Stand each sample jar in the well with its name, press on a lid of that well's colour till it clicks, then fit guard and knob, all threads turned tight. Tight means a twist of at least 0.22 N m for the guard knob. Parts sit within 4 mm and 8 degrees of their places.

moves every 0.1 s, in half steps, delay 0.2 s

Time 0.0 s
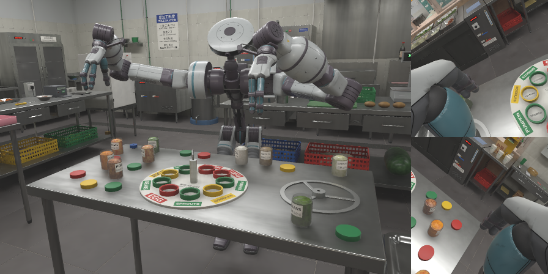C516 R380531606500600500475500403119t521486652i530630654m506630655e370520736 L542545512500600501525499597119t522514652i530370654m506370654e642545579

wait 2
R500502500 L500502500
Re499498502 Le501496503
hold
Re499494502 Le505490504
Re499496502 Le504490506
Re499494502 Le506486507
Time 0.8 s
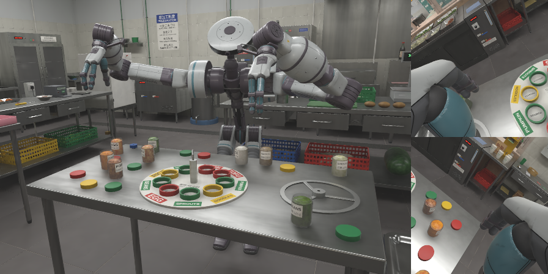C516 R380531606500600500475500403119t521486652i530630654m506630655e370520737 L542545512500600501525499597119t522514652i530370654m506370654e642544579

R500502500e499494502 L500502500e507488509
Re497494503 Le505486509
Re498492504 Le505482509
Re499494502 L500504500e507482509
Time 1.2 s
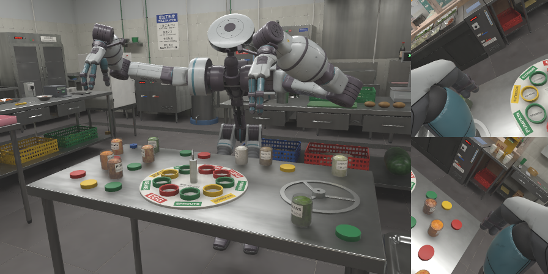C516 R380531606500600500475500403119t521486652i530630654m506630655e370518737 L542545512500600501525499597119t522514652i530370654m506370654e643541581

Re499492502 Le507482509
Re498492504 Le507478509
Re499494502 Le507480509
R500502500e499494502 Le507480509
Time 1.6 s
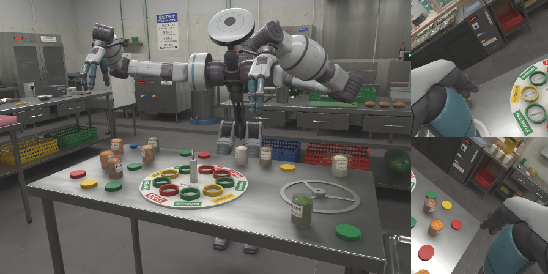C516 R380531606500600500475500403119t521486652i530630654m506630655e370517738 L542545512500600501525499597119t522514652i530370654m506370654e645537583

Re499494502 Le507480509
Re500496500 L500502500e506480511
Re500494500 L500502500e506478511
R498510499e501498503 Le506474511
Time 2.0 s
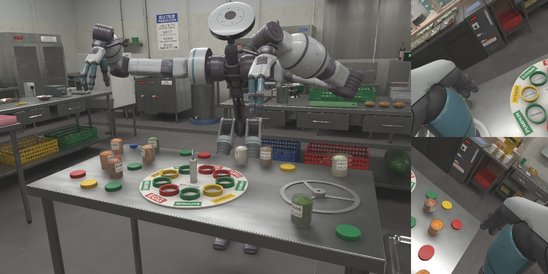C516 R380532606500600500475500403119t521486652i530630654m506630655e369515738 L542545512500600501525499597119t522514652i530370654m506370654e646533585

Re502502501 Le506476511
R498500499e502494501 Le506474511
Re503492503 Le506474511
Re503492503 Le504474511
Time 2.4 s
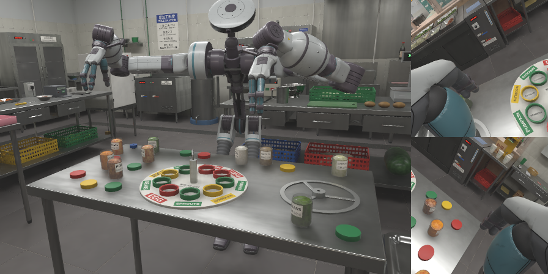C516 R379532606500600500475500403119t521486652i530630654m506630655e370514739 L542545512500600501525499597119t522514652i530370654m506370654e647527587

Re503490503 Le503474512
Re505486504 L500502500e503470512
Re505484504 Le503468514
Re506480507 Le503468514
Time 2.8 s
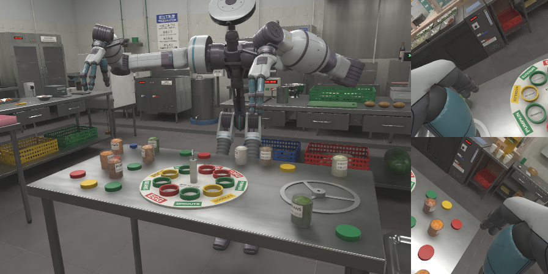C516 R380532606500600500475500403119t521486652i530630654m506630655e370512740 L542545512500600501525499597119t522514652i530370654m506370654e648521590

Re506478507 Le503466514
Re506478507 Le500468515
Re506476507 L500500500e499464517
Re508476508 Le499458517
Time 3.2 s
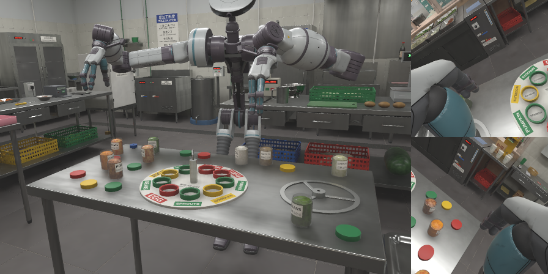C516 R380532606500600501475501403119t521486652i530630654m506630655e371508741 L542545512501600501525499597119t522514652i530370654m506370654e649515593

Re508480506 L500500500e499460517
R500500500e507488503 Le497468516
Re506492501 Le498474514
Re506494501 L500500500e497478512
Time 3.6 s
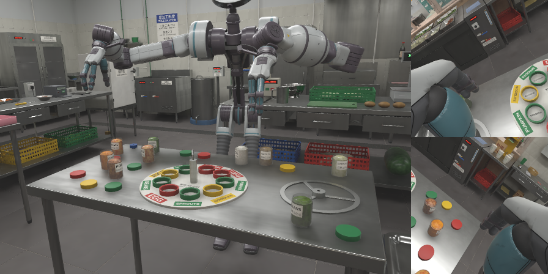C516 R380532606500600501475501403119t521486652i530630654m506630655e373504742 L542545512501600501525499597119t522514652i530370654m506370654e648506596

R500498500e506494502 Le498480510
R500494500e504494502 L500494500e499482508
Re504496500 L500494500e499488508
L500494500e498490506
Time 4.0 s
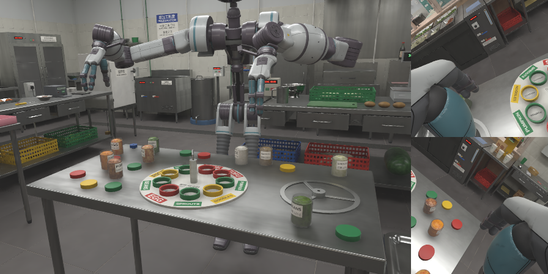C516 R380532606500600500475500403119t521486652i530630654m506630655e374503743 L542545512500600501525499597119t522514652i530370654m506370654e648502599

hold
R500500500
hold
hold
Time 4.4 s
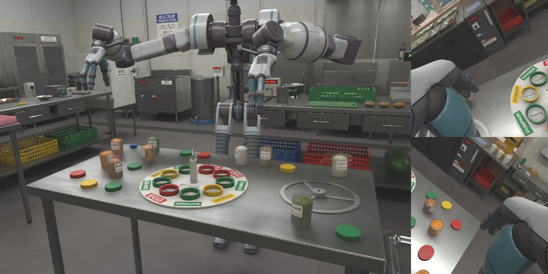C516 R380532607500600501475501403119t521486652i530630654m506630655e375503743 L542545512500600501525499597119t522514652i530370654m506370654e647501599

hold
hold
hold
B505504498
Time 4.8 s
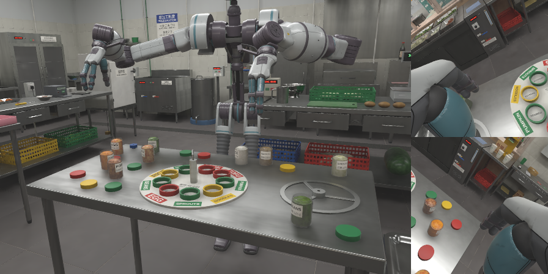C516 R380532606500600500475500403119t521486652i530630654m506630655e375503743 L542545512500600501525499597119t522514652i530370654m506370654e647501599

B514510494
B524518489
B532524485
B538529482
B543532480
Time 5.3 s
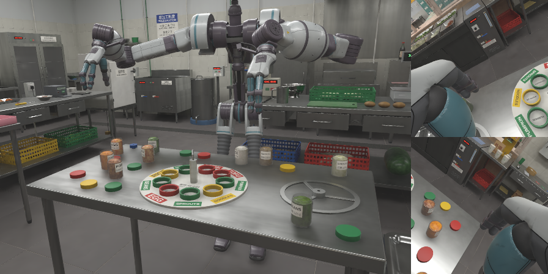C516 R380531603500600500473500404119t521486652i530630654m506630655e379502738 L540544505501600500527500596119t522514652i530370654m506370654e648501586

B545533480
B544532480
B540530481
B534526483
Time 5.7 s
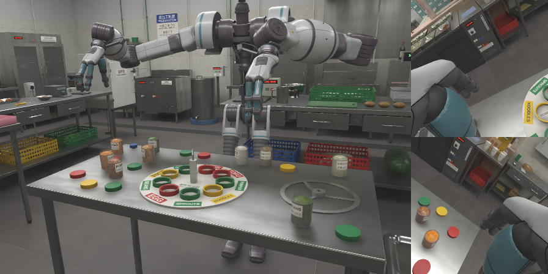C516 R382531591500600500468500405119t521486652i530630654m506630655e389502726 L537545484500600501533499594119t522514652i530370654m506370654e648501559

B527521487
B518514492
B509506496
hold
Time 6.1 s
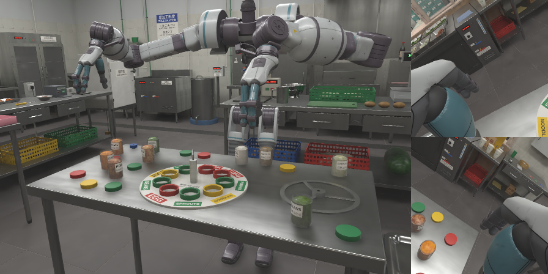C516 R383532582500600501464501407119t521486652i530630654m506630655e395502718 L532545468500600501537499593119t522514652i530370654m506370654e647501541

hold
hold
hold
hold
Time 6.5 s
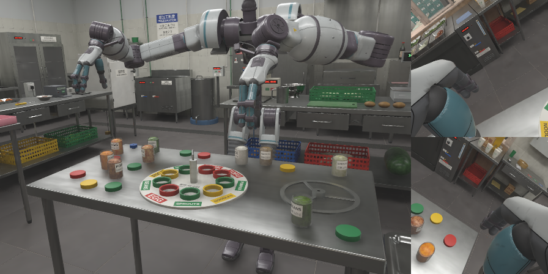C516 R382531582500600500463500407119t521486652i530630654m506630655e395502718 L531544468501600500538499593119t522514652i530370654m506370654e647501540

hold
hold
hold
hold
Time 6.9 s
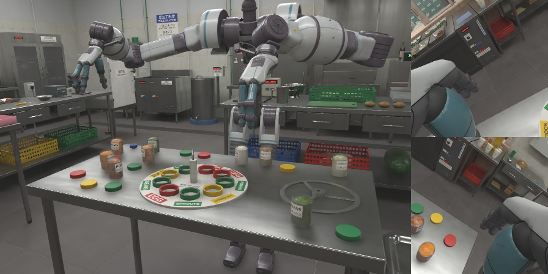C516 R383531581500600501463500407119t521486652i530630654m506630655e395502718 L532545467500600501537499593119t522514652i530370654m506370654e647501540

hold
L508494492500502500500t500498501i500502501m500503500
L517492486t500494501i500506501m500506500
L527508477500504500500t500491501i500509501m500509500
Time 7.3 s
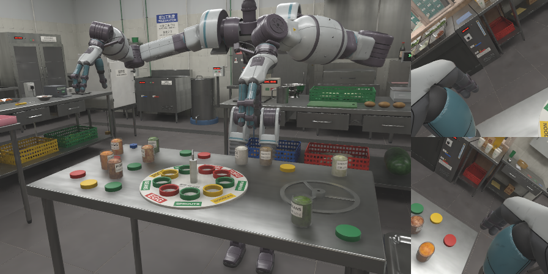C516 R382531582500600500463500407119t521486652i530630654m506630655e395502718 L532544467500600501538499593119t522514652i530370654m506370654e647501540

L537534470500508500500t500490501i500510500m500511500
L548560460500510500500t500490500i500510500m500511500
L555570452499510502500t499489500i500510500m500511500
L558578451499510502500t499498500i500501500m500501500e526518515
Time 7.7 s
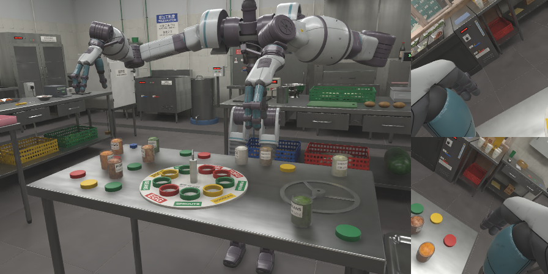C516 R382531582500600500463500407119t521486652i530630654m506630655e395502718 L538548462501600501542499591101t522503653i530382655m506381654e651503542

L560576452499510502500t500486501i500509501m500505500
L560576452500510500500t500498500i500501500m500502500
L557578453498510499500t500498500i500503500m500505500
L552576455497510501500t500500499m500502500
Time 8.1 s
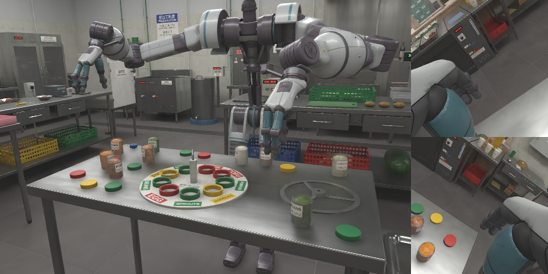C516 R382531582500600500463500407119t521486652i530630654m506630655e395502718 L550565452500600501549499587082t521492654i530390655m506388654e655507545

L545572461497508501500t501484500i500510500m500506500
L531556474t500500499i500501500m500501500
L517542486500502500500t500504500
L507520494
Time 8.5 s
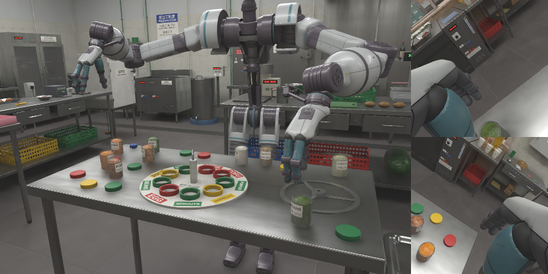C516 R382531582500600500463500407119t521486652i530630654m506630655e395502718 L561580443500600500554500584070t522485654i530395655m506393654e654512547

hold
Lt500501500
L500500500
L500504500t500499500m500502500
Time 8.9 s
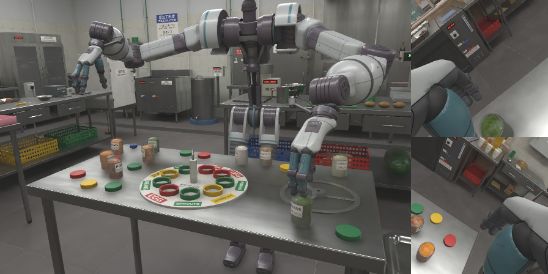C516 R382531582500600500463500407119t521486652i530630654m506630655e395502718 L562584442500600500555500584080t521492654i530392655m506392654e654513547

L497514501t500496500i500503500m500505500e498498499
L497524503
L495534502t500496500m500505500
L497544503t500496500i500503500m500505500
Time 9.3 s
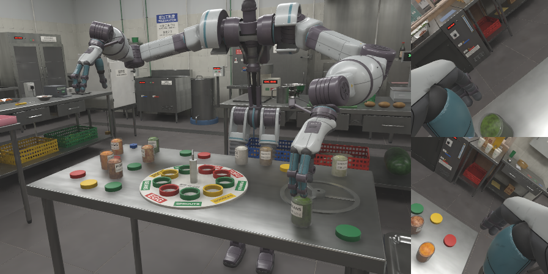C516 R382531582500600500463500407119t521486652i530630654m506630655e395502718 L562586442500600500555500584076t521490653i530393655m506395654e653513547

L497542501i500503500m500505500
L500536500t500496500i500503500m500505500
L502528501t500496500i500504500m500505500
L502518501i500504500m500505500
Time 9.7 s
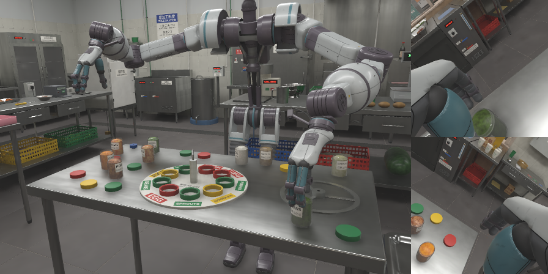C516 R382531582500600500463500407119t521486652i530630654m506630655e395502718 L561594442500600500555500584067t521486653i530397655m506401655e651517547

L501506498t500496500i500504500m500505500
L498502499t500496500i500505500m500505500
Lt500496500i500505500m500505500
Lt500496500i500506500m500501500
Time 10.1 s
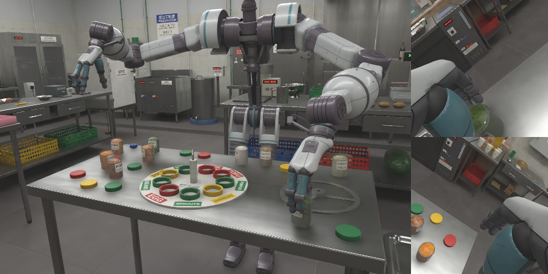C516 R382531582500600500463500407119t521486652i530630654m506630655e395502718 L561598442500600500555500584057t522482653i530401655m506407655e651518547

Lt500496500i500506500m500499500
Lt500501500i500507500
Li500507500
Lt500493499i500505499m500503500
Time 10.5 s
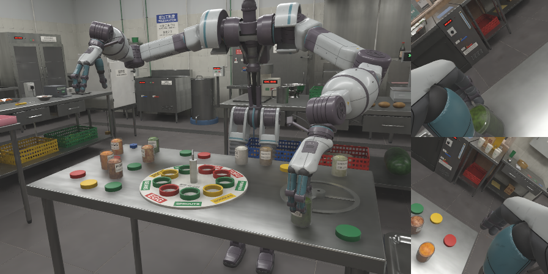C516 R382531582500600500463500407119t521486652i530630654m506630655e395502718 L561598442500600500555500584050t522478654i530408655m506408655e651518547

L500498500t501477496i500511497m500507498
L494486504500502500500t503464492i500518495m500511497
L485470511500504500500t503463490i500522493m500511496
L461464525500510500500t504464490i499524493m500512496
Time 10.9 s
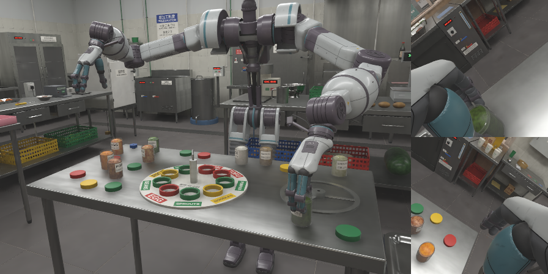C516 R382531582500600500463500407119t521486652i530630654m506630655e395502718 L561598442500600500555500584046t521477653i530411655m506410654e651518547

L441466540500514500500m500513496e494488493
L422474551500520500500e487492490
L411476555500522500500m501512497e481496490
L407482560500522500500e472502490
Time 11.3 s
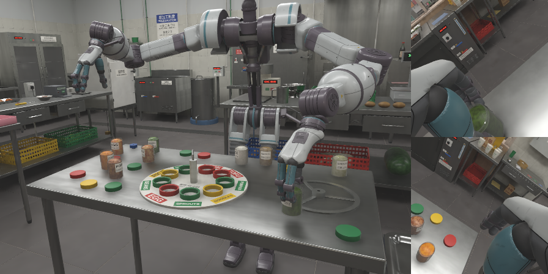C516 R382531582500600500463500407119t521486652i530630654m506630655e395502718 L552591449500600500561500579045t522476653i529411654m505411654e650516546

L408478558500522500500e470500489
L409476559500522500500e466498488
L409484561502524501500e460502487
L408478558502524501500e458500486
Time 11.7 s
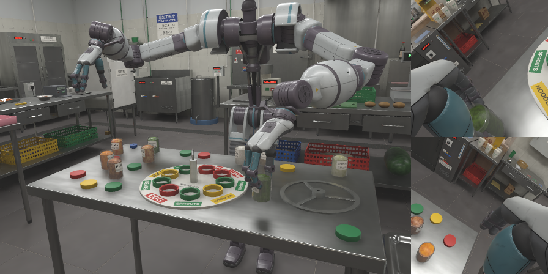C516 R382531582500600500463500407119t521486652i530630654m506630655e395502718 L532586460500600499573500568045t522476653i529411654m506411654e644516544

L408476558502522501500e454500487
L409482561500522500500e451502488
L407478560500522500500e447500486
L409478559502522501500e443500486
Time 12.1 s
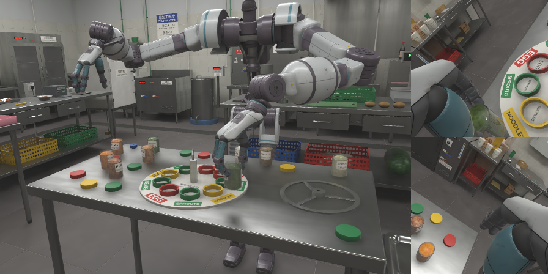C516 R382531582500600501463500407119t521486652i530630654m506630655e395502718 L513582473500600500584500555045t522476653i529411654m506411654e634516541

L409482561502522501500e442500488
L408476557500522500500
L408478558500522500500
L409484561500524500500
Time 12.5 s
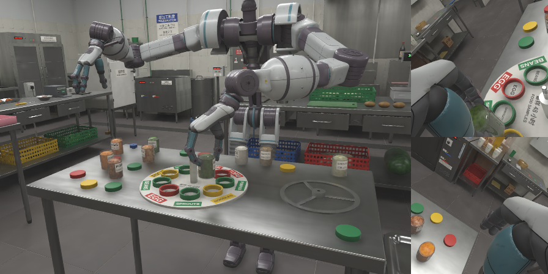C516 R382531582500600500463500407119t521486652i530630654m506630655e395502718 L493578486500600500592500540045t522476653i529411654m506411654e622516539

L407488560500524500500e428498495
L410498557500522500500t502464490e426500499
L416512553500520500500e429508504
L430538546502516501500e435520509
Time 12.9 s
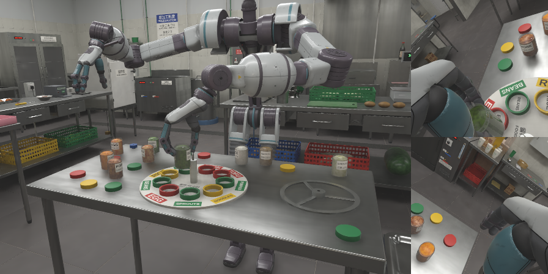C516 R382531582500600501463500407119t521486652i530630654m506630655e395502718 L474575499500600500597500524045t522476653i529411654m506411654e606516538

L443554537501514503500
L464554524499510502500
L479542513
L494522504
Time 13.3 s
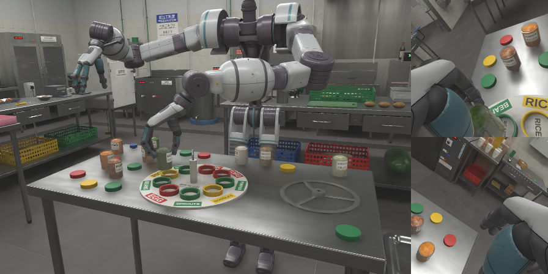C516 R382531582500600500463500407119t521486652i530630654m506630655e395502718 L460583508500600500599500512045t521476653i529411654m506411654e595521540

hold
L500498500
hold
hold
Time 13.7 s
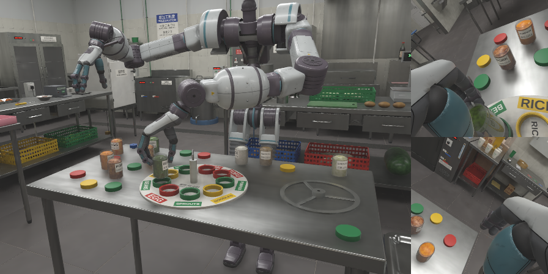C516 R382531582500600500463500407119t521486652i530630654m506630655e395502718 L458587509500600500599500511045t521476653i529411654m506411654e594523541

L502504501
L504508502
L504518502
L502522501
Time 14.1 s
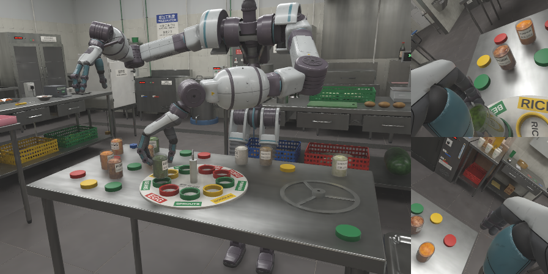C516 R382531582500600500463500407119t521486652i530630654m506630655e395502718 L458588509500600500599500511045t521476653i529411654m506411654e594523541

L500528500
L500526500
L500522500
L500516500
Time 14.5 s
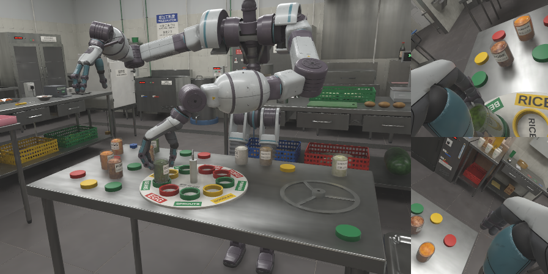C516 R382531582500600500463500407119t521486652i530630654m506630655e395502718 L459593509500600500599500511045t521476653i529411654m506411654e593526542

L500510500
L502508501
hold
hold
